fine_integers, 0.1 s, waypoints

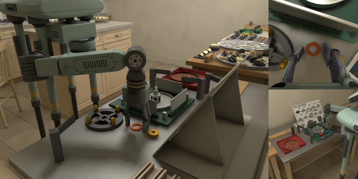R 685 -133 18, 0 0 -100, 95 32 0, 58. Base. Camera 1114 -643 445, -60 70 -40, 76 64 -2
68463,-13325,1815,18334,25510,-58,5844,0,0,0

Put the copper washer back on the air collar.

68473,-13313,1868,18331,25509,-56,3741,-4,2,-1
